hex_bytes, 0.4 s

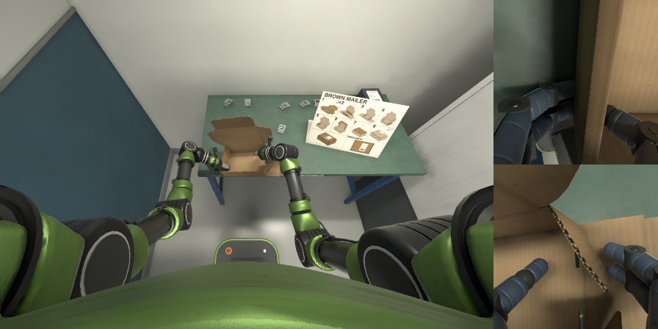R 105 806 481, 9 89 45, 99 -3 -13, 57, tips 0 -37 146, 12 36 147, -12 39 147. L -128 895 432, 37 93 -1, 91 -37 -17, 3, tips 0 14 141, 12 -7 146, -12 -6 145. Base. Head 0 62. Camera 912, 0 88 47, 100 0 0

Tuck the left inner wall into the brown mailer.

7EB5917EB8A580085B7588007C580080083F80080084E800800800800800800800FFF8007F47EF800800800800800800800800800800800
